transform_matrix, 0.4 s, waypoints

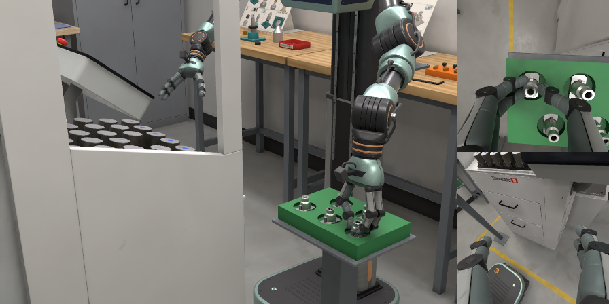R 371 -327 92, 65 50 -57, 53 -84 -12, 126, tips 0 -75 146, 12 74 147, -12 74 147. L 512 621 29, 17 4 -98, 2 -100 -4, 14, tips 0 15 144, 12 -15 146, -12 -17 146. Base. Camera 1365 1428 620, -52 -78 -35, -83 56 -3
right matrix: 0.538 0.532 0.654 0.371 0.227 -0.838 0.495 -0.327 0.812 -0.118 -0.572 0.092; gripper: 0.126; thumb: 0.000 -0.075 0.146; index: 0.012 0.074 0.147; middle: -0.012 0.074 0.147
left matrix: 0.985 0.022 0.171 0.512 0.015 -0.999 0.043 0.621 0.172 -0.040 -0.984 0.029; gripper: 0.014; thumb: 0.000 0.015 0.144; index: 0.012 -0.015 0.146; middle: -0.012 -0.017 0.146
base: 0.000 0.000 0.000

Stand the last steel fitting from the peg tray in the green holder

right matrix: 0.538 0.532 0.654 0.372 0.227 -0.838 0.496 -0.327 0.812 -0.119 -0.572 0.092
left matrix: 0.985 0.023 0.170 0.512 0.016 -0.999 0.042 0.620 0.170 -0.038 -0.985 0.029; gripper: 0.022; thumb: 0.000 0.020 0.145; index: 0.012 -0.019 0.146; middle: -0.012 -0.021 0.147
